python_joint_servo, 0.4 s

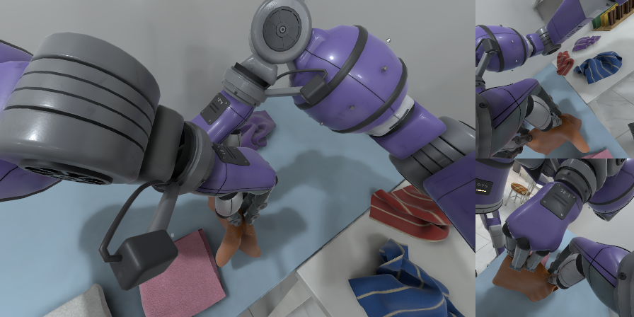R joints 98 28 -55 108 103 -90 -36, 397 6 1007, 0 0 -100, -41 91 0, 0, tips 15 38 125, 22 52 126, 2 51 126, -13 47 121. L joints 116 35 -75 142 74 -72 43, 320 -31 1007, 0 0 -100, -41 91 0, 0, tips 14 -37 124, 21 -52 126, 2 -52 126, -13 -48 122. Torso joints 392. Base. Head -6 46. Camera 179 -8 1272, 69 -7 -72, -10 -100 0
right.servo_j([1.719, 0.482, -0.954, 1.892, 1.790, -1.570, -0.630])
right.gripper.move(0.000)
right.move_thumb(0.015, 0.038, 0.125)
right.move_index(0.022, 0.052, 0.126)
right.move_middle(0.002, 0.051, 0.126)
right.move_ring(-0.013, 0.047, 0.121)
left.servo_j([2.028, 0.614, -1.310, 2.471, 1.292, -1.262, 0.750])
left.gripper.move(0.000)
left.move_thumb(0.014, -0.037, 0.124)
left.move_index(0.021, -0.052, 0.126)
left.move_middle(0.002, -0.052, 0.126)
left.move_ring(-0.013, -0.048, 0.122)
torso.move(0.392)
base.move(0.000, 0.000, 0.000)
head.move(-0.098, 0.801)

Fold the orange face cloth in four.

right.servo_j([1.649, 0.491, -0.978, 1.900, 1.765, -1.551, -0.710])
right.move_thumb(0.019, 0.072, 0.108)
right.move_index(0.019, 0.033, 0.117)
right.move_middle(0.004, 0.041, 0.120)
left.servo_j([1.975, 0.597, -1.388, 2.503, 1.151, -1.273, 0.839])
left.move_thumb(0.019, -0.070, 0.108)
left.move_index(0.019, -0.031, 0.116)
left.move_middle(0.004, -0.042, 0.120)
left.move_ring(-0.012, -0.048, 0.122)
torso.move(0.394)
head.move(-0.100, 0.801)
